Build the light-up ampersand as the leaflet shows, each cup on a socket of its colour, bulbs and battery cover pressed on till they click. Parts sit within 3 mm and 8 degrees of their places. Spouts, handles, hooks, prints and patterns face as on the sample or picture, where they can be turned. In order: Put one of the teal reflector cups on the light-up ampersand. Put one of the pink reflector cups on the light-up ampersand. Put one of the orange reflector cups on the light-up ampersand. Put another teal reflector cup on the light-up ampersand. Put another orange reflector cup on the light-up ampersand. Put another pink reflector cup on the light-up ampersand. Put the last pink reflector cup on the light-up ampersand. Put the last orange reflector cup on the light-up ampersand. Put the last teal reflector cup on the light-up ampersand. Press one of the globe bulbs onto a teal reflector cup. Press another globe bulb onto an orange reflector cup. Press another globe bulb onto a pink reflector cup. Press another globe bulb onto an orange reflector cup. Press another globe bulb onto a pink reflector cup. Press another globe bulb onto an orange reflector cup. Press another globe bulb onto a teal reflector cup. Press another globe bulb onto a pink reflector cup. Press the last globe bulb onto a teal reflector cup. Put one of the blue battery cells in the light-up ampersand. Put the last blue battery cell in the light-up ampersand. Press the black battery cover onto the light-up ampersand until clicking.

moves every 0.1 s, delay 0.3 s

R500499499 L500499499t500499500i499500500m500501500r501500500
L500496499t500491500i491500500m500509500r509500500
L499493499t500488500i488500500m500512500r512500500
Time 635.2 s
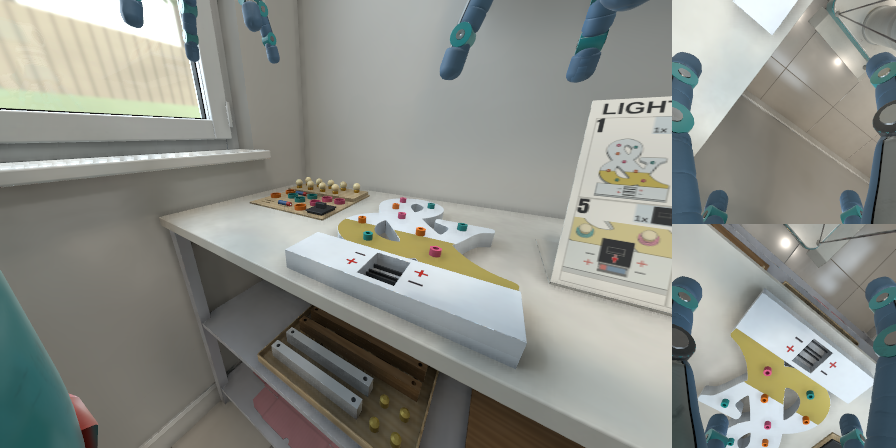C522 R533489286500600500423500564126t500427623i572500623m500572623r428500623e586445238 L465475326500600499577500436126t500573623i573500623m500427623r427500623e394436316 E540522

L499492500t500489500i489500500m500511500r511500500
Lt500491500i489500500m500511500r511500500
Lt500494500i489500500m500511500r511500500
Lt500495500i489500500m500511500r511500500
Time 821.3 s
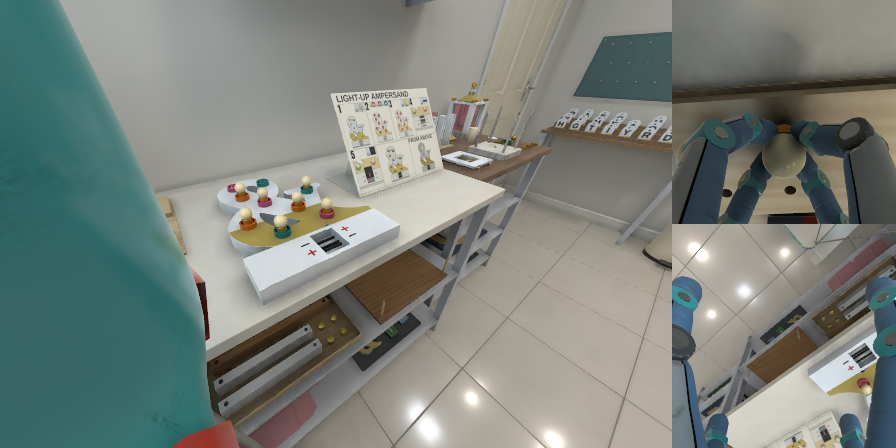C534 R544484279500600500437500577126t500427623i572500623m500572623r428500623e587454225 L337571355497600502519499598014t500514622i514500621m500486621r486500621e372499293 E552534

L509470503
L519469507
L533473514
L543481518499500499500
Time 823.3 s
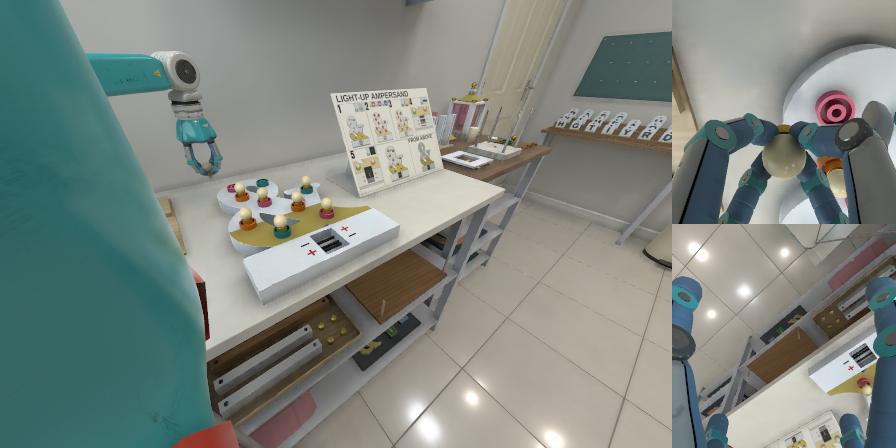C534 R544484279499600500437500577126t500427623i572500623m500572623r428500623e587454225 L414555390499600500520500598014t500514621i514500621m500487621r486500621e388500321 E552534

hold
L501500500
L499499500
Lt500483490i476501485r526501483
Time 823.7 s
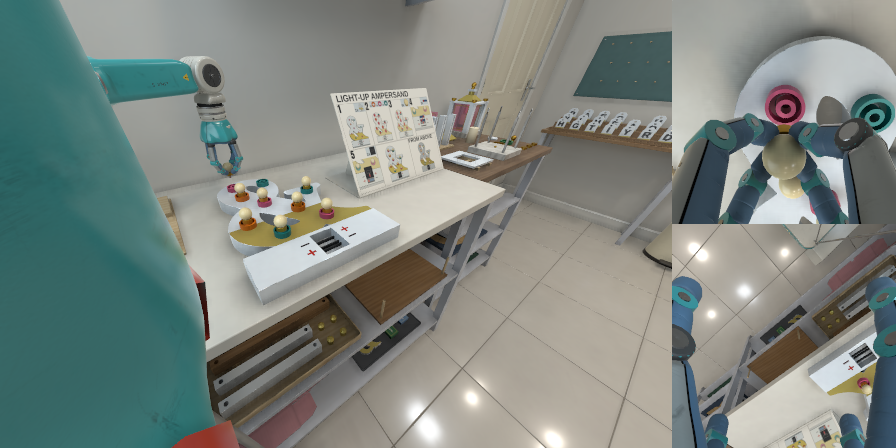C534 R544484279499600500437500577126t500427623i572500623m500572623r428500623e587454225 L423558394500600500520500598014t500514621i514500621m500487621r486500621e395501328 E552534

L499504501
L497514502
L497520502
L498519501500499500500i476501485r526501482
L500515500
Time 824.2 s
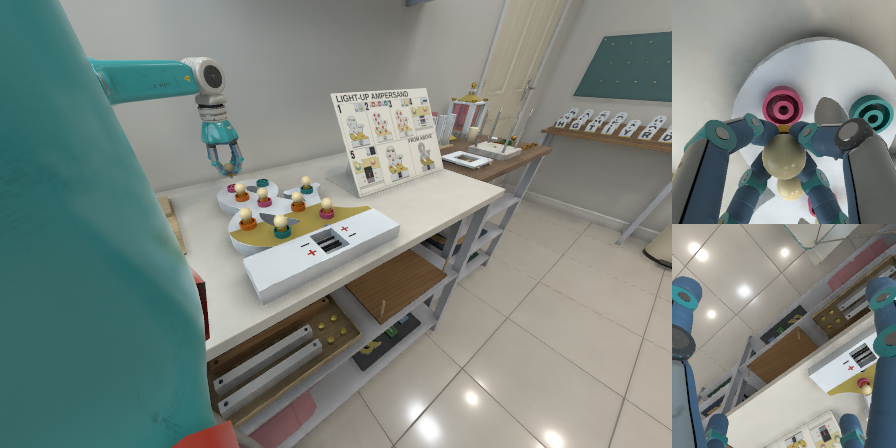C534 R544484279499600500437500577126t500427623i572500623m500572623r428500623e587454225 L423558394500600500520500598014t500514621i514500621m500487621r487500621e396502328 E552534

L500512499
L499511500
L499515500t500481488i473501481m499528480r529501479e506510499
L499517499t500478485i469500477m500531476r531500476
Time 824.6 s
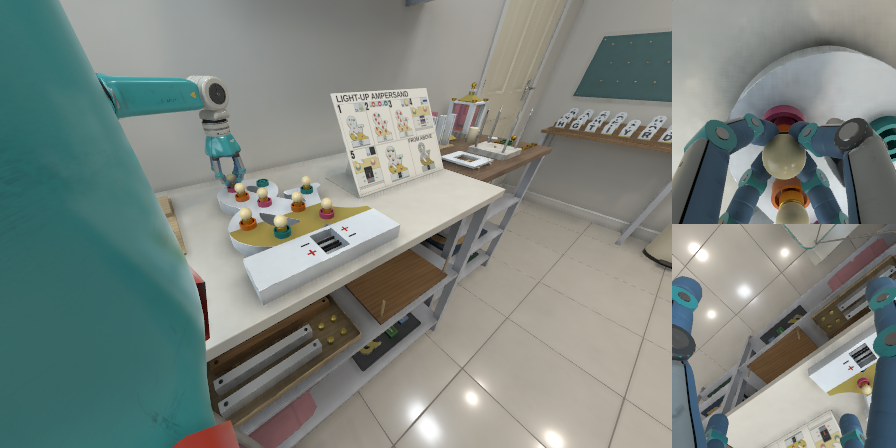C534 R544484279499600500437500577126t500427623i572500623m500572623r428500623e587454225 L422567395500600500519500598014t500514621i514500621m500487621r487500621e398505328 E552534

Lt500477484i468500475m500533474r533500474
hold
Li468500475
hold
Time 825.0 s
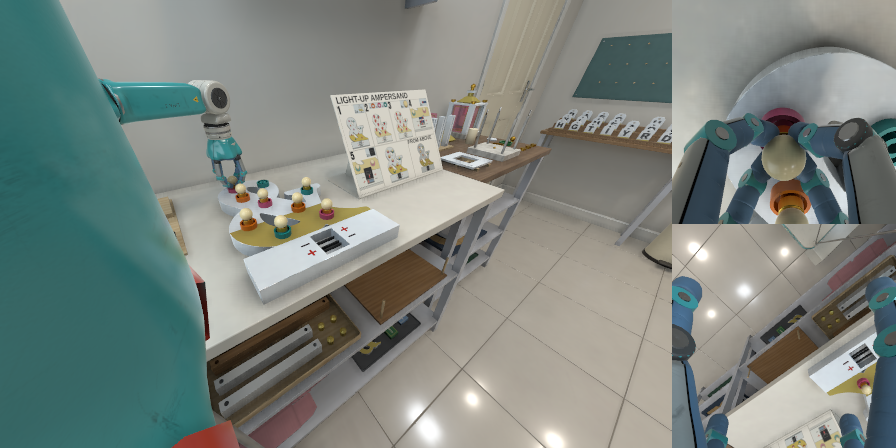C534 R544484279499600500437499577126t500427623i572500623m500572623r428500623e587455226 L422568396500600501519499598013t500513621i514500621m500487620r487500621e399506329 E552534

L499511499498500500500t500488493i482500489m500519489r519500489
L499503499t500500501i499500500m500501500r501500500
L499499499t500501500i501500500m500499500r499500500
L499498499t500502500i502500500m500498500r498500500
L499499499t500503499i503500499m500497499r497500499
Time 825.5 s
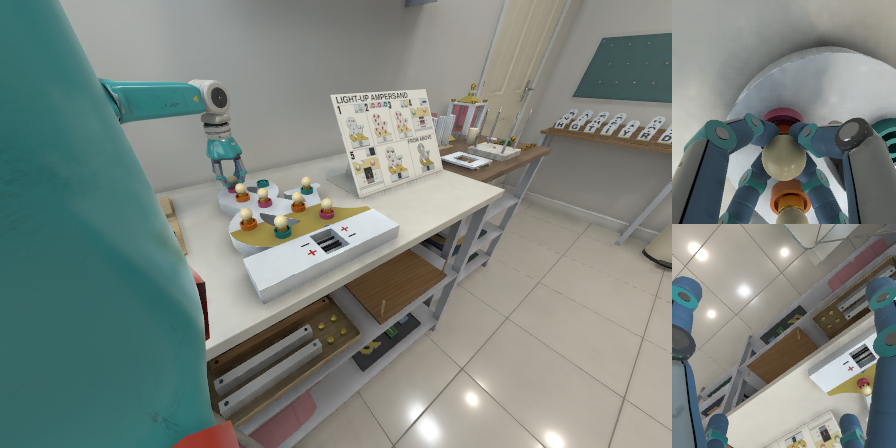C534 R544484279499600500437500577126t500427623i572500623m500572623r428500623e587455226 L422567396500600500519500598014t500514621i514500621m500487621r487500621e399506328 E552534

Lt500509500i508500500m500491500r491500500
Lt500514501i512500501m500487501r486500501
Lt500511501i511500502m500489502
L500493500t500506501m500493502r492500502
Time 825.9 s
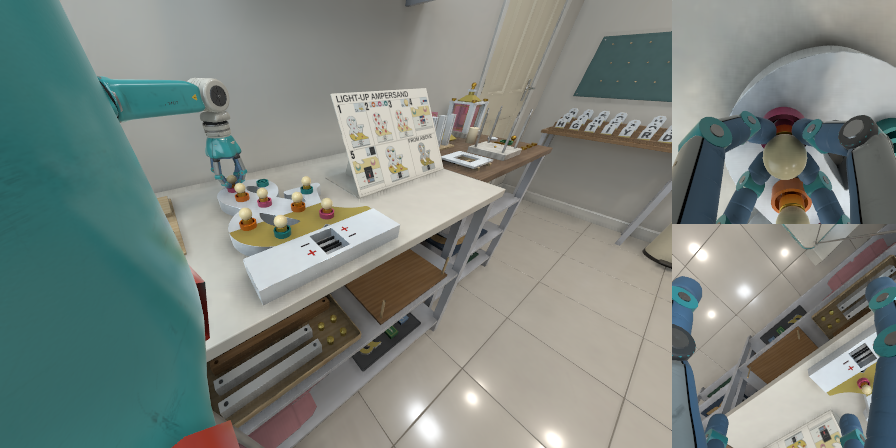C534 R544484279499600500437500577126t500427623i572500623m500572623r428500623e587454225 L422567395500600499519501598020t500517621i517500621m500484621r483500621e398506328 E552534

L500486500i504500501m500496501r497500501
L496480497
L489476493
L477478487500500501500
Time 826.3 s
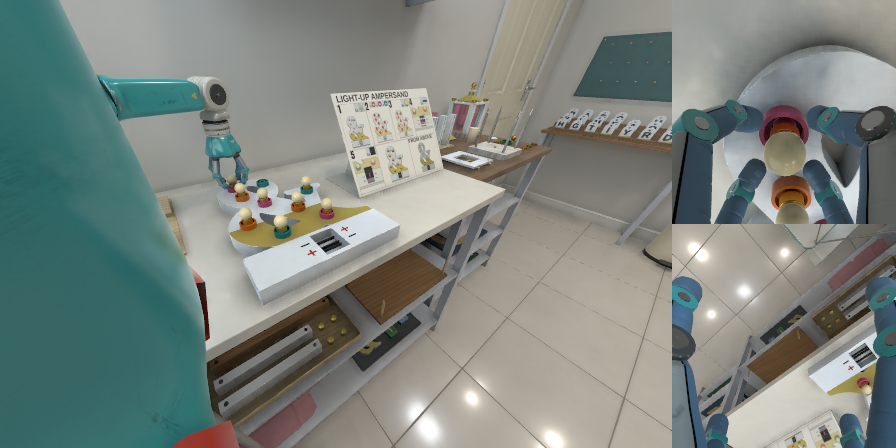C534 R544484279500600500437500577126t500427623i572500623m500572623r428500623e587454225 L422565395500600499519501598044t500529623i528500622m500472623r471500623e398505328 E552534

L464485481e473492477
L456492477501500501500
L453497476
L453499477500501501500
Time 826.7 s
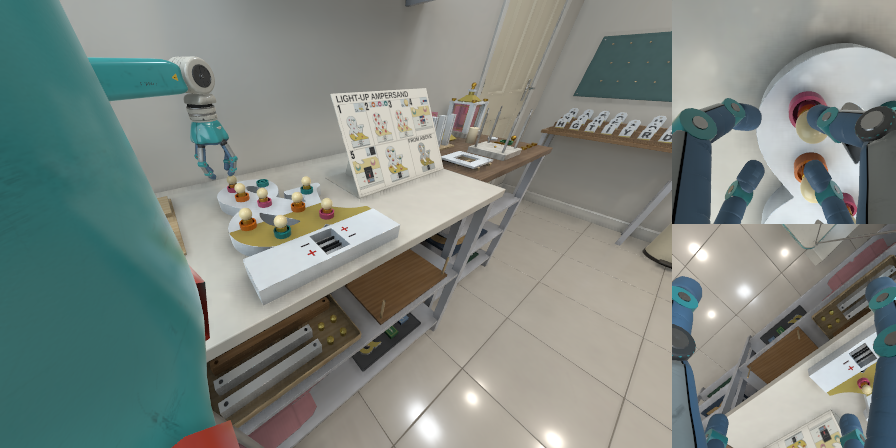C534 R544484279499600500437500577126t500427623i572500623m500572623r428500623e587454225 L415557391499600500519501598045t500529623i529500623m500471623r470500623e392500325 E552534

L453500476500501501500
L453500476501500501500
L453499476501500502500e483498470
L453499476
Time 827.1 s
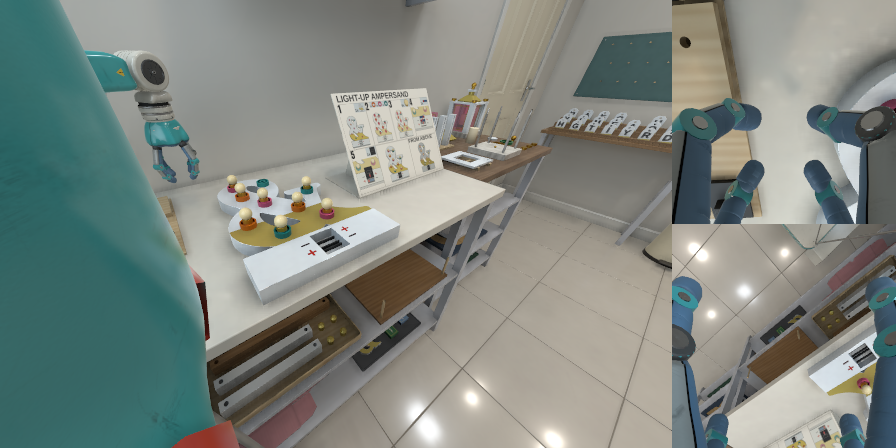C534 R544484279499600500437500577126t500427623i572500623m500572623r428500623e587454225 L395555381498600501520500598045t500529623i529500623m500471623r470500623e380497313 E552534

L453500477501500502500
L454500477
L453499476
L453499477501500501500
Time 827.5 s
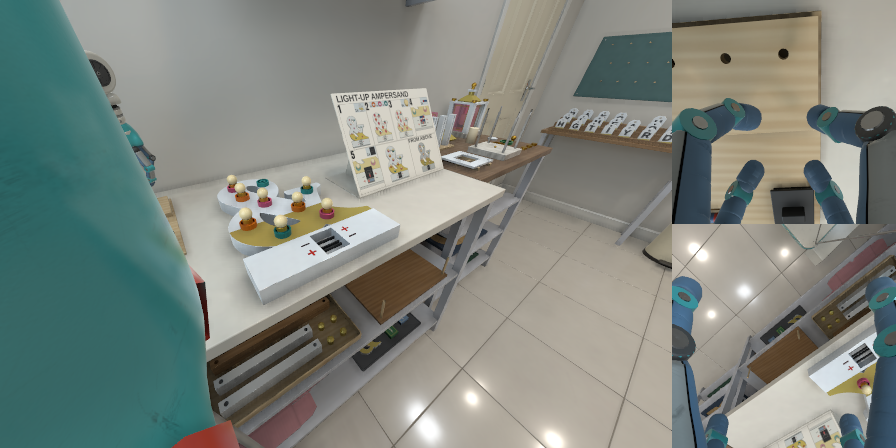C534 R544484279499600500437500577126t500427623i572500623m500572623r428500623e587454225 L375555370496600502520499598045t500529623i529500623m500471623r470500623e373496299 E552534

L453499477501500502500e494498479
L453499477e498507482
L453500477500500501500e499506486
L456503478501500501500e498502489
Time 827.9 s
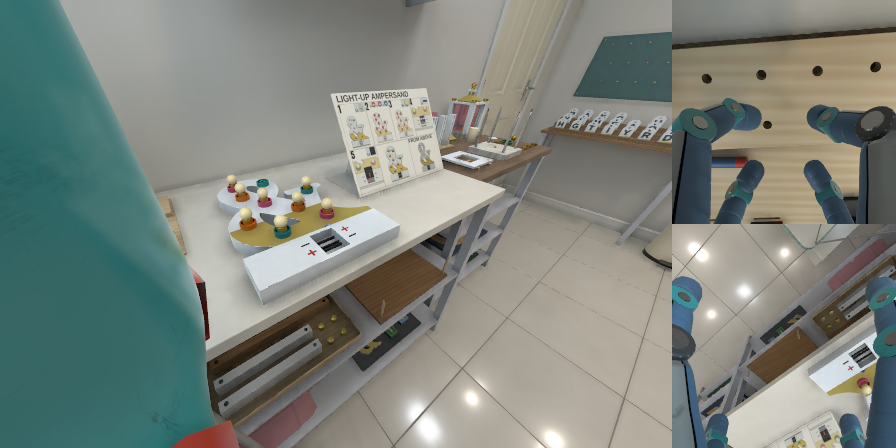C534 R544484279499600500437500577126t500427623i572500623m500572623r428500623e587454225 L355555360494600504519498598045t500529623i529500623m500471623r470500623e368493289 E552534

L459504480501500502500e498499492
L468506484e500501496
L478509490
L488509495500500501500
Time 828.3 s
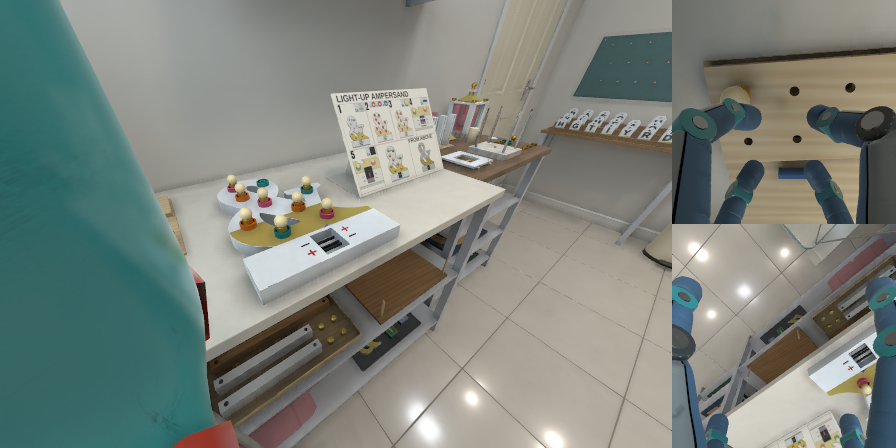C534 R544484279499600500437500577126t500427623i572500623m500572623r428500623e587454225 L336556350492600505519497598045t500529623i529500623m500471623r470500623e367494282 E552534

L495504498
L499500499
hold
hold
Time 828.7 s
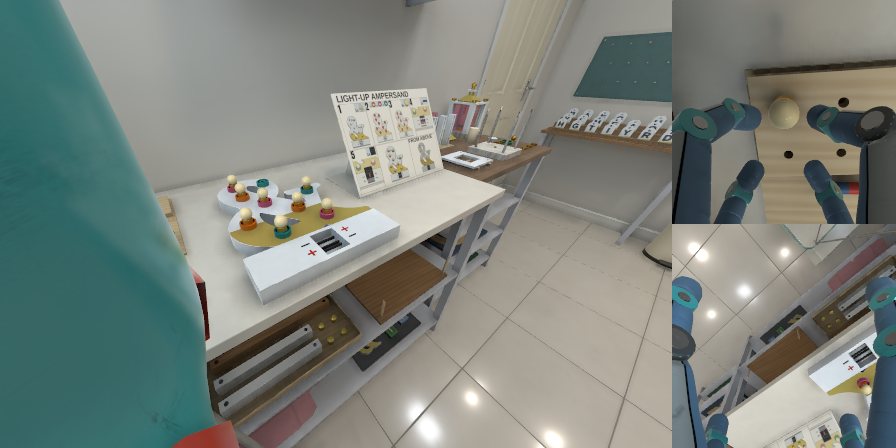C534 R544484279500600500437500577126t500427623i572500623m500572623r428500623e587454225 L327559345491599505520497598045t500529623i529500623m500471623r470500623e367495281 E552534

hold
hold
hold
L500499501
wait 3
L499508500i499500500m500501500r501500500
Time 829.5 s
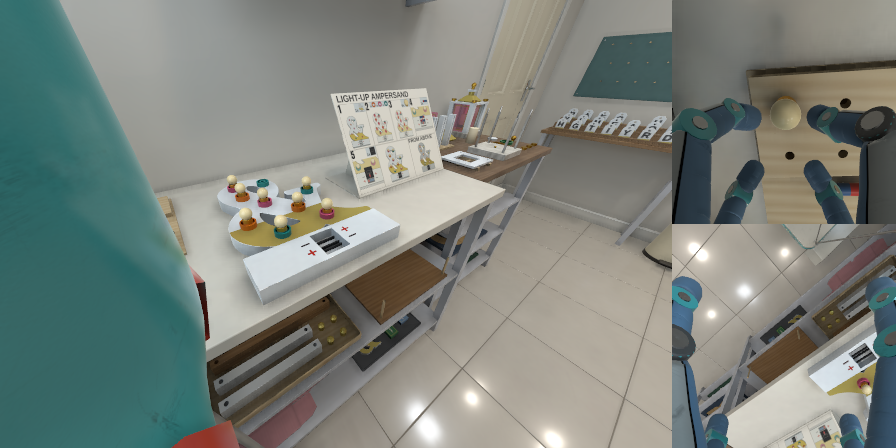C534 R544484279500600500437500577126t500427623i572500623m500572623r428500623e587454225 L327559346491599505520497598045t500529623i529500623m500471623r470500623e367495282 E552534

L498518501t500492498i489500497m500511497r512500497
L498522502t500497500i498500500m500503500r503500500
L498519502t500493498i490500497m500510497r510500497
L498515501501500500500t500484494i478500490m500522490r522500490
L499510500t500496499i494500498m500506498r506500498
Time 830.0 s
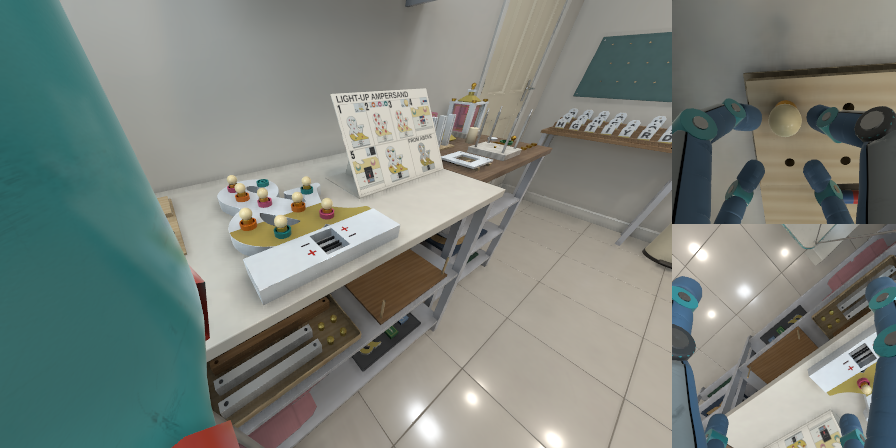C534 R544484279500600500437500577126t500427623i572500623m500572623r428500623e587454225 L327563346491599504519497598042t500528623i527500622m500472622r472500623e368497283 E552534

L499506500t500505502i508500503m500493503r492500503
Lt500510504i512500505m500488505r488500505
Lt500508503i511500504m500488504r488500504
Lt500503501i504500502m500495502r496500502
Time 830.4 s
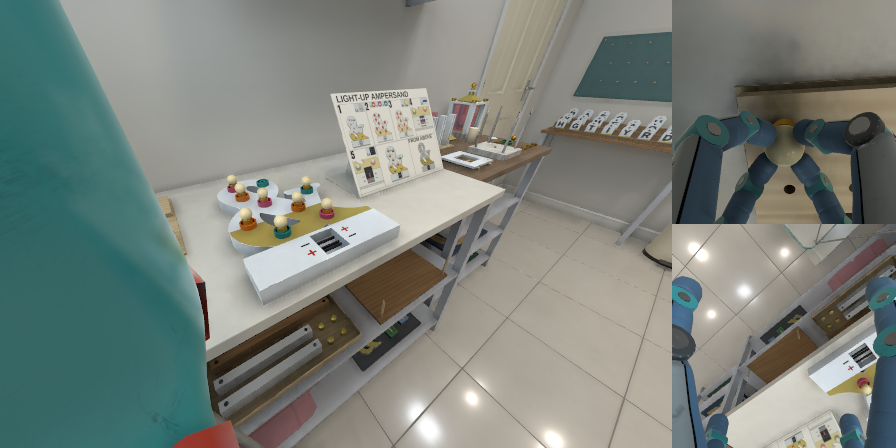C534 R544484279499600500437500577126t500427623i572500623m500572623r428500623e587454225 L326570346491599505520496598019t500517620i516500619m500485619r484500619e370500286 E552534

Lt500499500m500499500r500500499
L500498499t500499500i498500500m500502500r502500500
Lt500491500i491500500m500509500r510500500
Lt500488500i487500499m500512500r512500500
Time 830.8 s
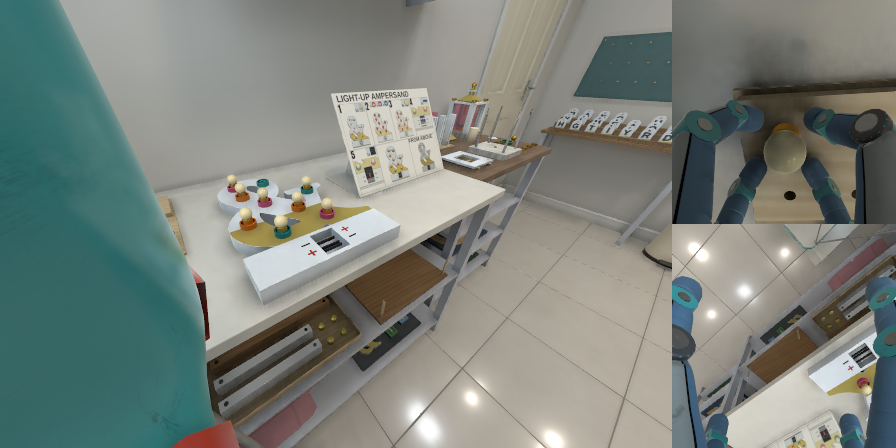C534 R544484279500600500437500577126t500427623i572500623m500572623r428500623e587454225 L326571346491599505520497598041t500527624i528500624m500473623r472500624e370501286 E552534

Lt500492497i488500496m500511496r511500496
Lt500497499i496500499m500504499r504500499
Lt500495498i494500497m500507497r507500497
Lt500485493i480500489m500521489r521500489
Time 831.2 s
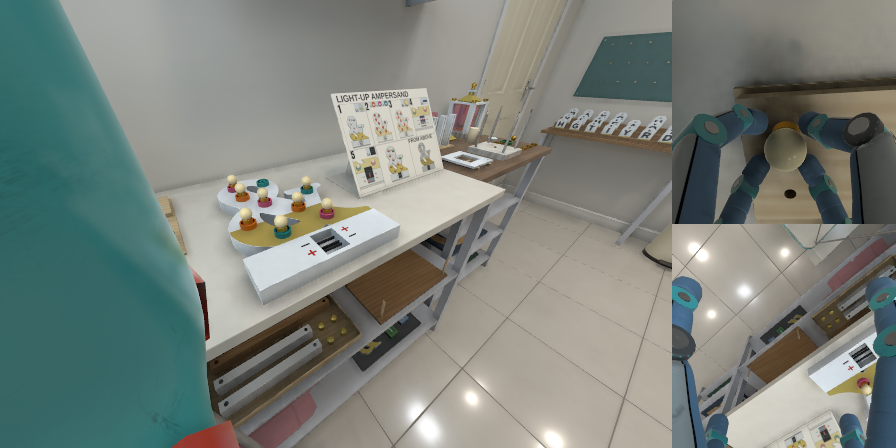C534 R544484279500600500437500577126t500427623i572500623m500572623r428500623e587454225 L326571346491599505520497598028t500520624i521500624m500478624r479500624e370500286 E552534

Lt500476486i468500477m500533477r533500477
Lt500475483i466500473m500534473r535500472
L500495499
L501487499i468500474
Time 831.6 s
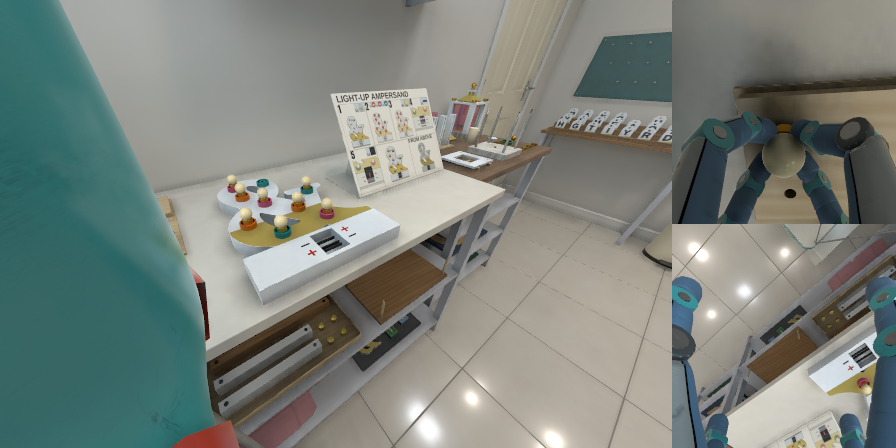C534 R544484279500600500437500577126t500427623i572500623m500572623r428500623e587454225 L326571346491599505520497598016t500514622i515500622m500485622r485500622e370500286 E552534

L503477500r533500473
L506468502i468500475e494488492
L515464507499500499500
L528466512e497493498
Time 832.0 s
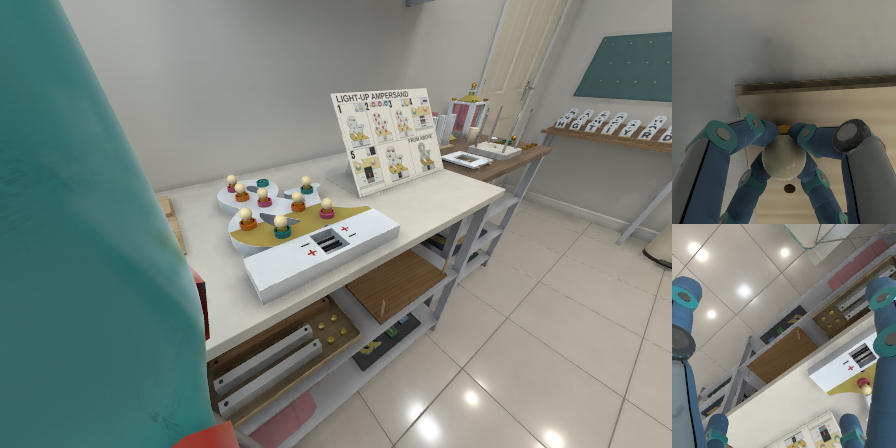C534 R544484279500600500437500577126t500427623i572500623m500572623r428500623e587454225 L326569346491599505519497598013t500513621i513500621m500486621r486500621e369499285 E552534

L538472518e501503502
L544483521e504508507
L547491522499500499500
L548496523
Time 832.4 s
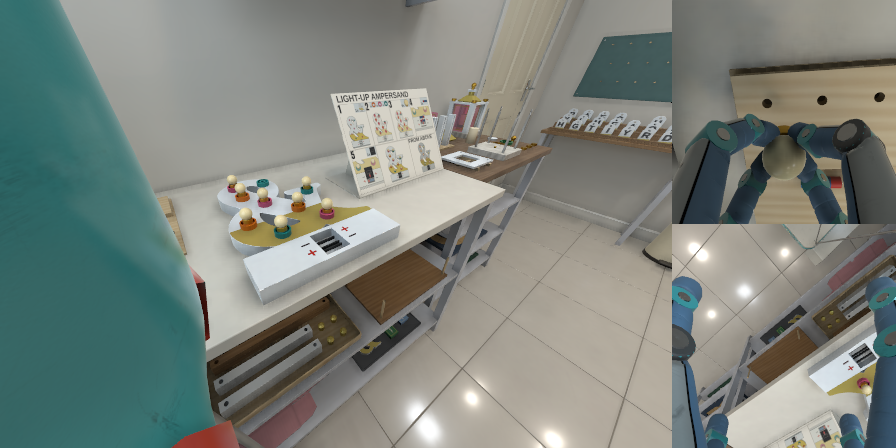C534 R544484279500600500437500577126t500427623i572500623m500572623r428500623e587454225 L333555349491600504520497598013t500513621i513500621m500486621r486500621e367494282 E552534

L548499524
L548499523500500498500
L548499523499500498500
L548499523
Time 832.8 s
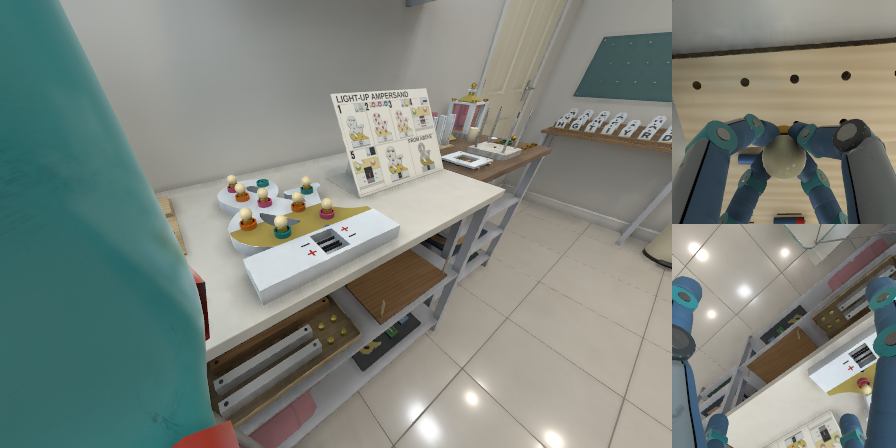C534 R544484279500600500437500577126t500427623i572500623m500572623r428500623e587454225 L353551359492600504519498598013t500513621i513500621m500486621r486500621e369497287 E552534

L548499523499500499500
L548499523500500498500
L547498523500500498500
L547498523
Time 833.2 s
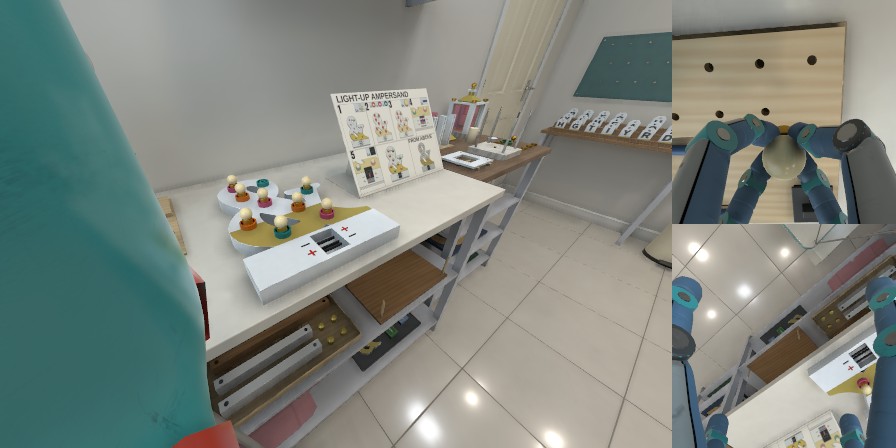C534 R544484279500600500437500577126t500427623i572500623m500572623r428500623e587454225 L374551370494600503520499598013t500513621i513500621m500486621r486500621e373499297 E552534

L548499524499500498500e523505532
L548499524e526506532
L547498523e528505532
L547498523500499499500
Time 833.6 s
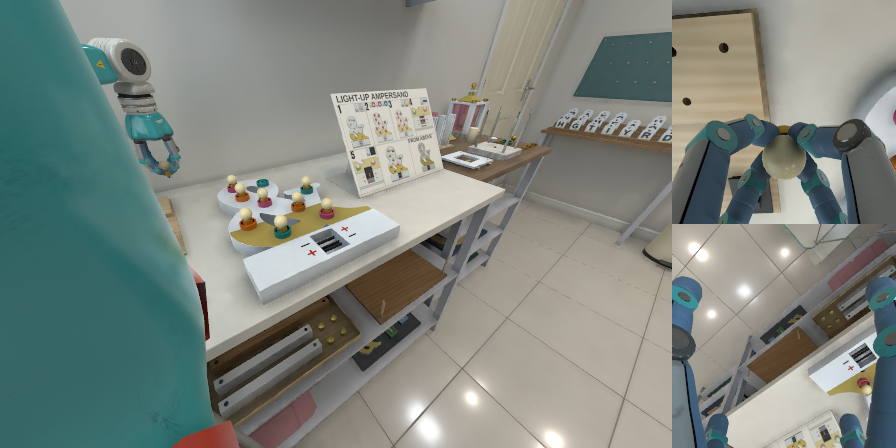C534 R544484279500600500437500577126t500427623i572500623m500572623r428500623e587454225 L394551381495600502520499598013t500513621i513500621m500486621r486500621e380500310 E552534

L547499523
L547500524500500498500
L544502523
L540506520500500499500e537507522
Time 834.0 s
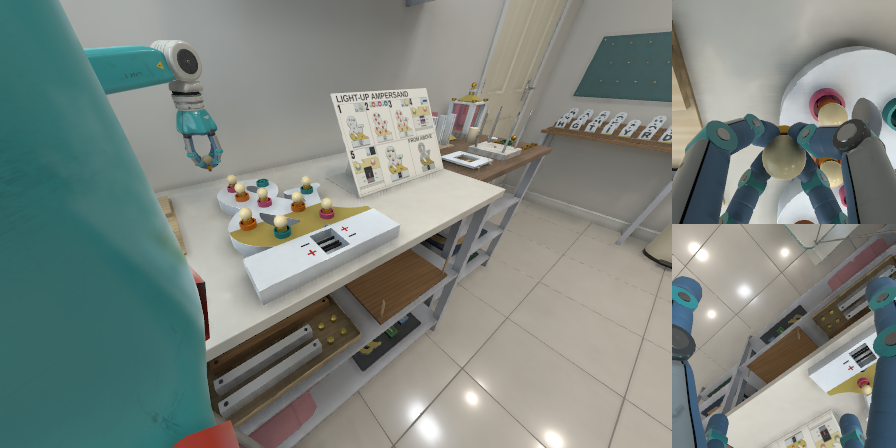C534 R544484279500600500437500577126t500427623i572500623m500572623r428500623e587454225 L415551391497600501519500598013t500513621i513500621m500486621r486500621e391502324 E552534

L532510515500500499500
L520513510
L509511505500500499500
L503505501
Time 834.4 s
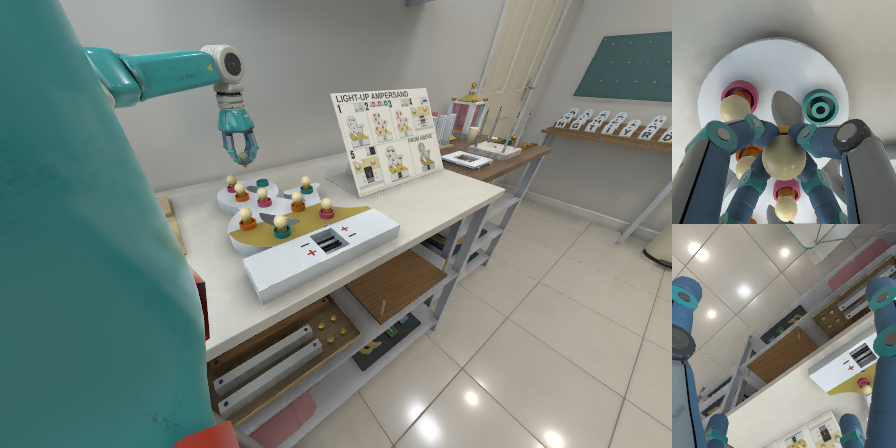C534 R544484279500600500437500577126t500427623i572500623m500572623r428500623e587454225 L434553401498600500519500598013t500513621i513500621m500486621r486500621e407503335 E552534

hold
hold
hold
hold
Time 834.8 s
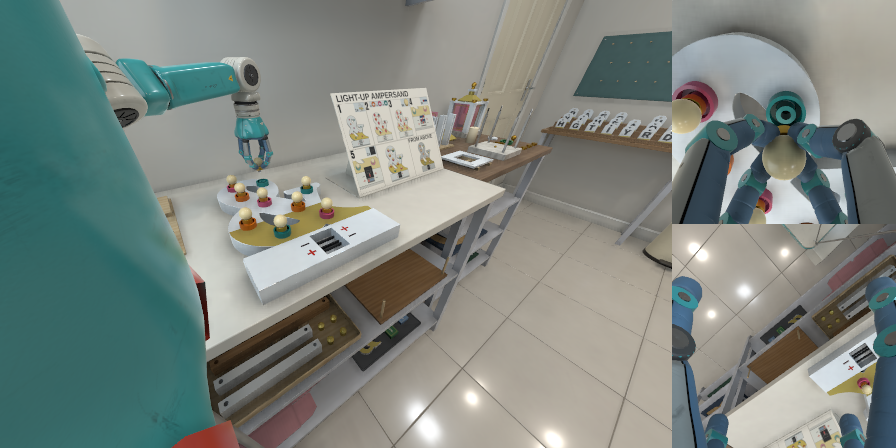C534 R544484279500600500437500577126t500427623i572500623m500572623r428500623e587454225 L440558404499600499519501598013t500513621i513500621m500486621r486500621e413505338 E552534

L499499499t500476482i469499476
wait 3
L500509500
L500520500
L500522500
L500517500
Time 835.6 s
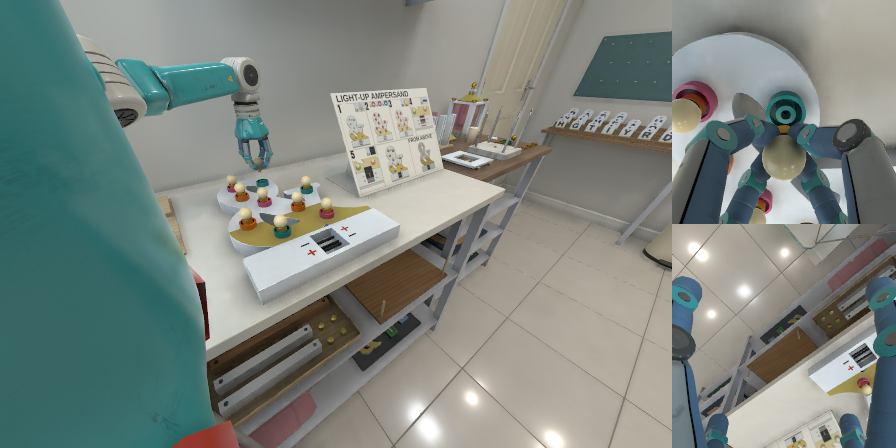C534 R544484279499600500437500577126t500427623i572500623m500572623r428500623e587454225 L440558404500600500519500598013t500513621i513500621m500486621r486500621e413505338 E552534

L500512499
L499512499
L499514499
L499517499i469499477m499532475r533499474
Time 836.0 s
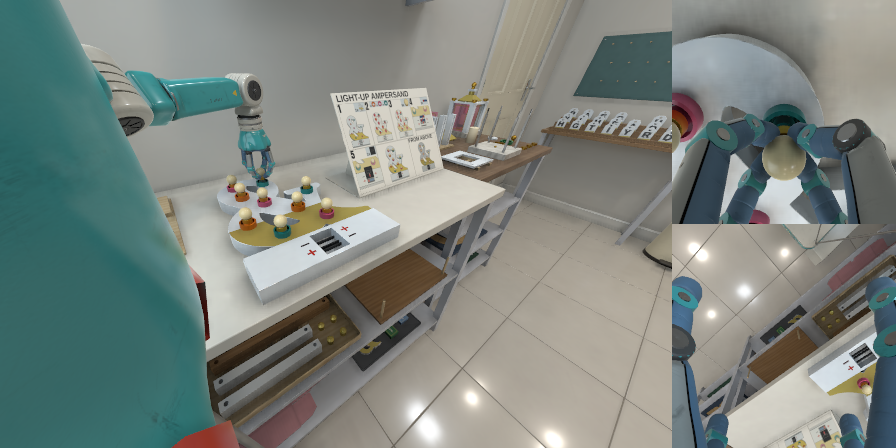C534 R544484279499600500437500577126t500427623i572500623m500572623r428500623e587454225 L441566404500600500519500598013t500513621i513500621m500486621r486500621e415507337 E552534

L499517499t500477484i468500475
hold
hold
L499508499t500488493i482500490m500518490r519500490
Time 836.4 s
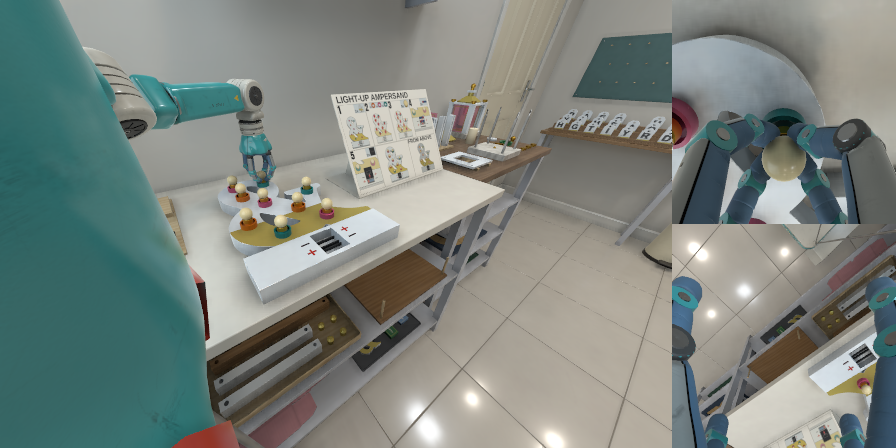C534 R544484279499600500437499577126t500427623i572500623m500572623r428500623e587454226 L441567405500600501520499598013t500512621i513500620m500486620r487500621e415508338 E552534

L499500499t500500499i499500500m500501500r501500500
L499499499t500501500i501500500m500499500r499500500
L499499499t500502500i502500500m500498500r498500500
Lt500503500i503500500m500497500r497500500
Lt500508500i508500500m500492500r492500500
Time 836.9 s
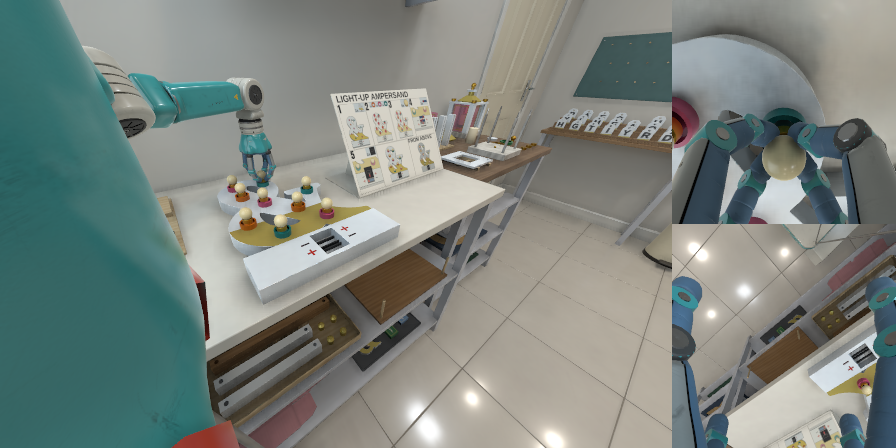C534 R544484279499600500437500577126t500427623i572500623m500572623r428500623e587454225 L441567404500600500520500598015t500514621i514500621m500486621r486500622e415508337 E552534

L499498499t500514501i513500501m500488501r486500501
L499496499t500512501r488500501
L499489500t500507501i508500501m500492501r492500501e500500500
L499483499500501500500i504500501m500496501
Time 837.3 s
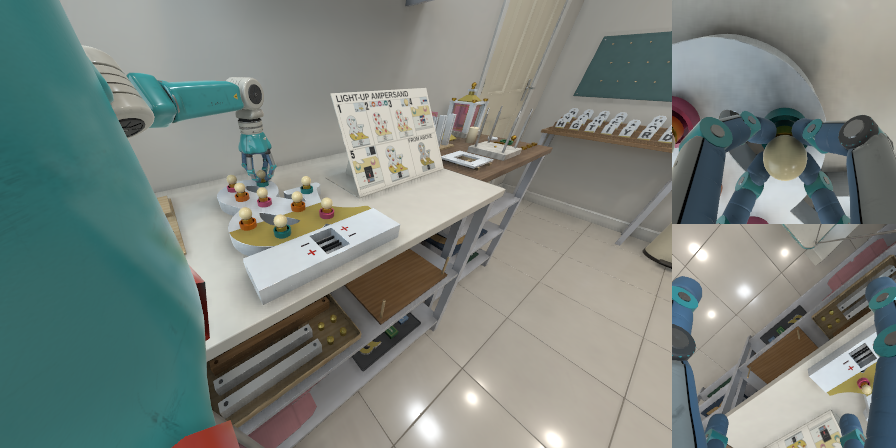C534 R544484279499600500437500577126t500427623i572500623m500572623r428500623e587454225 L441567404499600500519500598022t500518622i517500621m500482621r482500622e415508337 E552534

L495477492500506500500
L489474483500511500500
L480480470500515500500
L473489460500518500500
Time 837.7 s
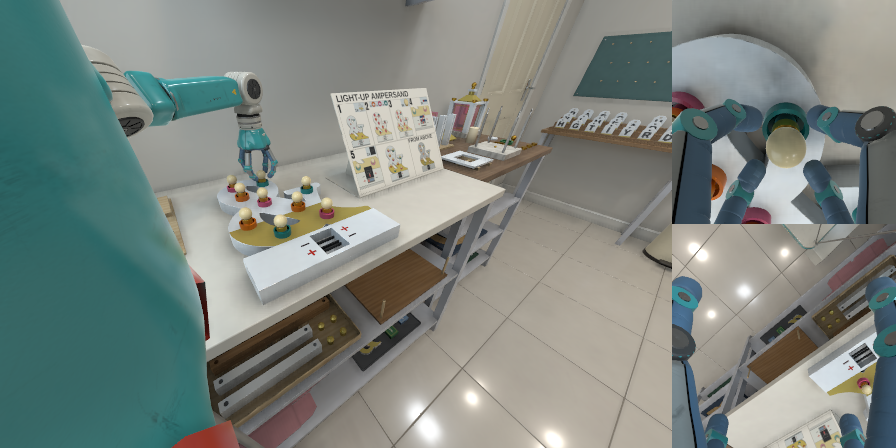C534 R544484279499600500437500577126t500427623i572500623m500572623r428500623e587454225 L440563404499600500520500598044t500529623i528500622m500472622r471500623e414507337 E552534

L470495455499519500500e456497466
L469498455499518500500e460498463
L469500455499519500500e462496461
L469500455499519501500e465494460
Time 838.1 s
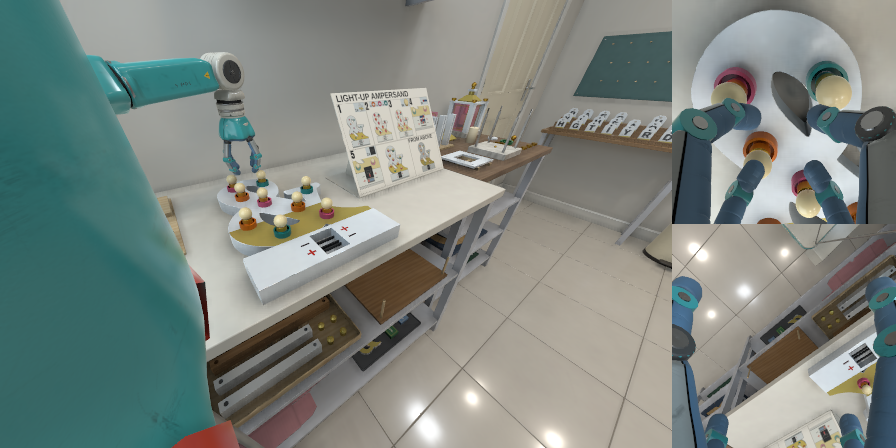C534 R544484279499600500437500577126t500427623i572500623m500572623r428500623e587454225 L433556393500600500540500592045t500530623i529500623m500471623r470500623e399504329 E552534

L469500455499519501500
L469500455499519500500
L469500456499520500500
L469500455500520500500
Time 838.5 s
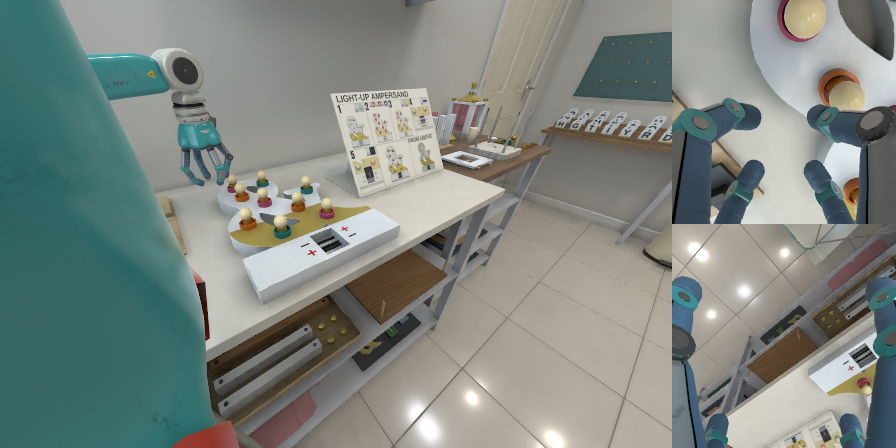C534 R544484279499600500437500577126t500427623i572500623m500572623r428500623e587454225 L420555373500600500564500577045t500530623i529500623m500471623r470500623e382502312 E552534

L469500456500519500500e482492450
L469499456499519500500e489503446
L469499456499519500500e498514443
L468500457500519501500e505519441
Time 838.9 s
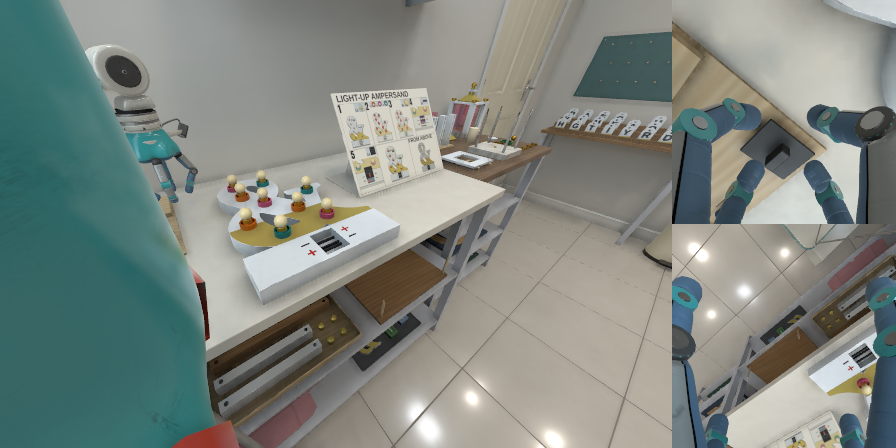C534 R544484279499600500437500577126t500427623i572500623m500572623r428500623e587454225 L406555354500600500583500555045t500530623i529500623m500471623r470500623e371497292 E552534

L468502457500519501500e509517442
L469504457499519500500e511511446
L472509462499519500500e515511453
L477514468500518501500e518513462
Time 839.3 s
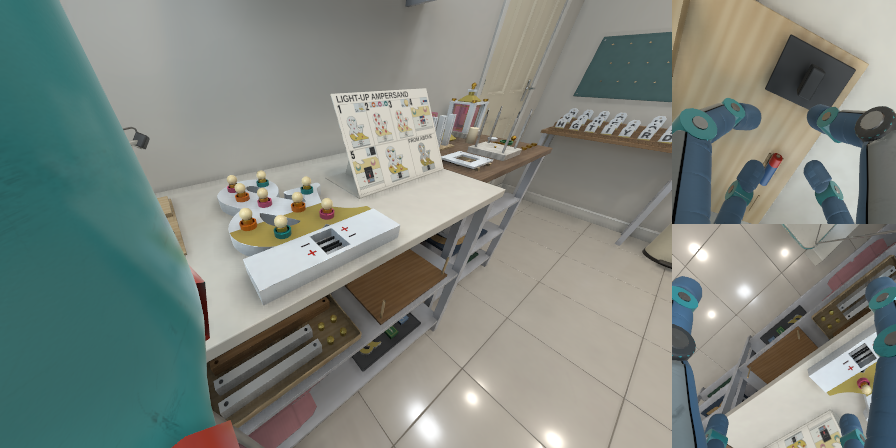C534 R544484279500600500437500577126t500427623i572500623m500572623r428500623e587454225 L393555335500600500595500530045t500530623i529500623m500471623r470500623e369502267 E552534

L485518479500518501500e517516476
L492518490500516500500e513515489
L497511497500510500500e508510497
hold
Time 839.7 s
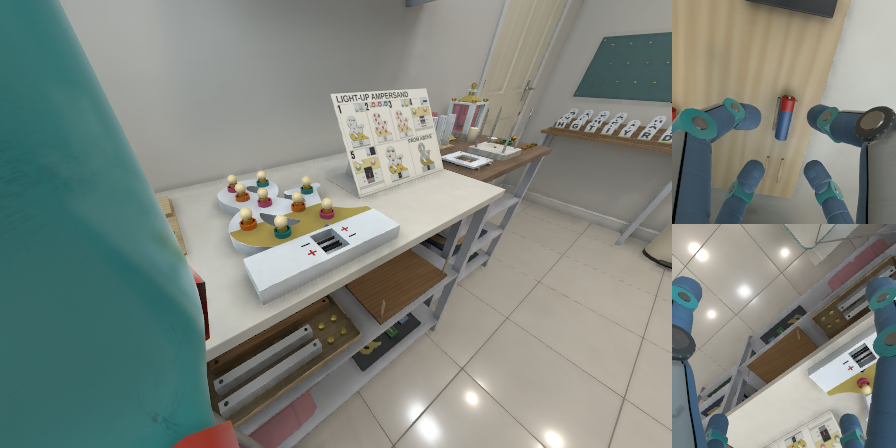C534 R544484279500600500437500577126t500427623i572500623m500572623r428500623e587454225 L382559318500600500600500503045t500530623i529500623m500471623r470500623e375507247 E552534

hold
hold
hold
hold
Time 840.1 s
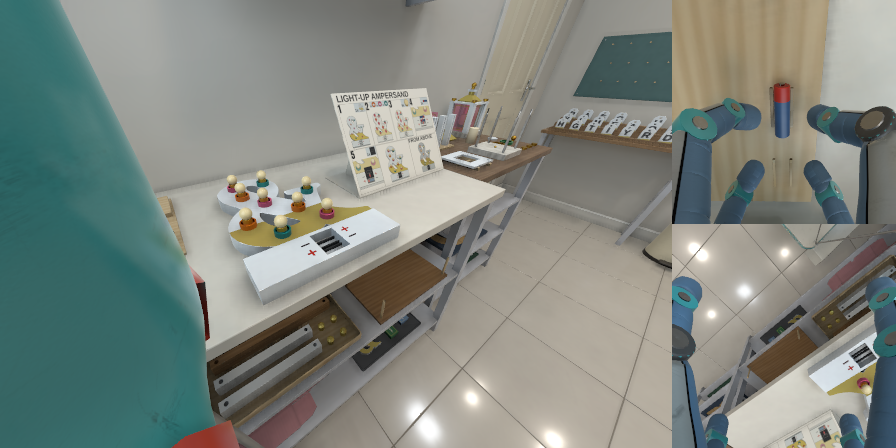C534 R544484279500600500437500577126t500427623i572500623m500572623r428500623e587454225 L380564315500600500599500487045t500530623i529500623m500471623r470500623e379511243 E552534

L501499500
hold
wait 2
L500504501t500492500i492500500m500508500r507500500
L500508502t500498500i497500500m500502500r502500500
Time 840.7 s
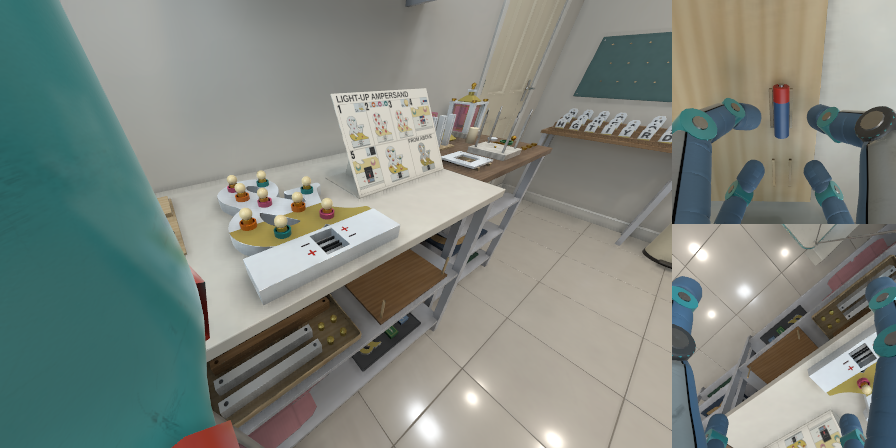C534 R544484279500600500437500577126t500427623i572500623m500572623r428500623e587454225 L380564315499600500599501487045t500530623i529500623m500471623r470500623e379511243 E552534

L500510502t500494498i491500497m500509497r509500497
L500510502t500495500i495500500m500505500r504500500
L500510501t500496501m500503501
L499509500500499500500t500498501m500501501
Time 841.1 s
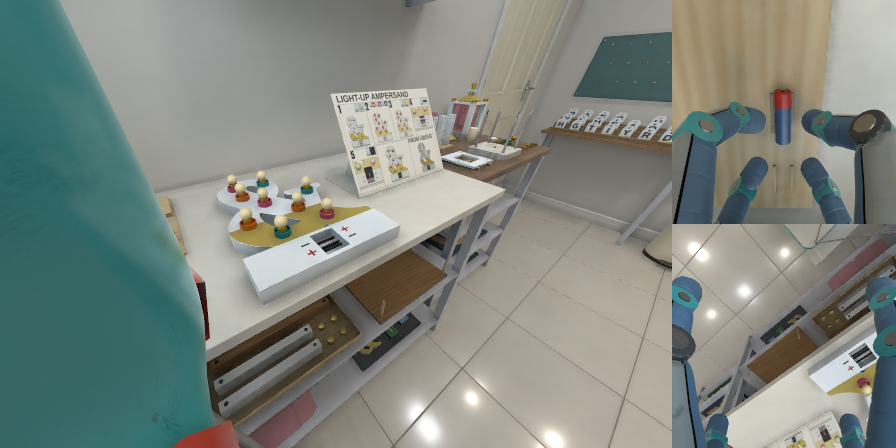C534 R544484279500600500437500577126t500427623i572500623m500572623r428500623e587454225 L380566315499600500599501487037t500525623i525500623m500475623r474500623e380512244 E552534

L499509500t500498501i498500501m500502501r503500501
L500510500t500496498i495500498m500505498r505500498
L500510500t500491496i488500495m500512495r512500495
L500509500t500499500i499500500m500501500r501500500
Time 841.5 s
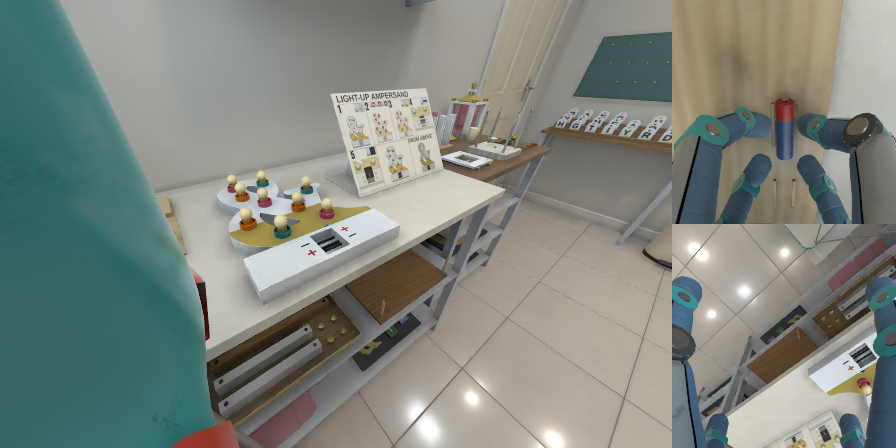C534 R544484279500600500437500577126t500427623i572500623m500572623r428500623e587454225 L380571316499600500599501488030t500521623i521500623m500478623r477500623e380514244 E552534

Li503500502
L500502500t500504502i503500502
Lt500497498i495500497m500505498r504500498
Lt500498499i496500499m500504499r503500499
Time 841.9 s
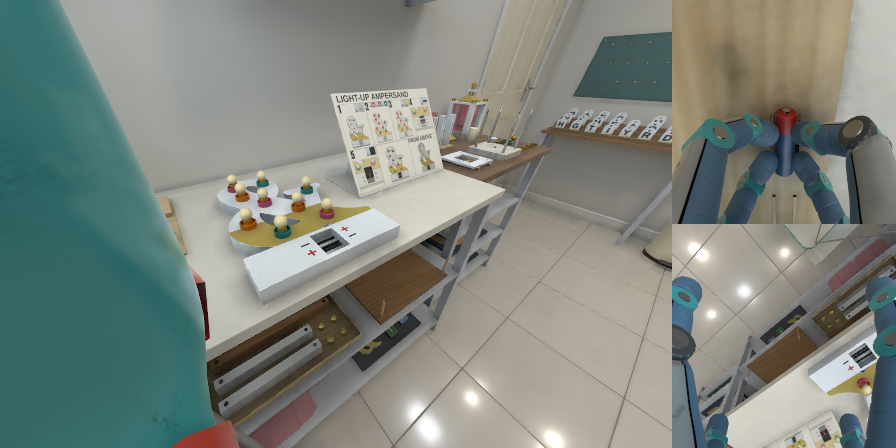C534 R544484279499600500437500577126t500427623i572500623m500572623r428500623e587454225 L380575316499600500599501488019t500516621i515500621m500484621r483500621e381515245 E552534

Lt500499500i499500500m500501500r501500500
L499500500t500496498i496500498m500504498r504500498
L499501500i495500498
Lt500495498i494500498m500505498r506500498
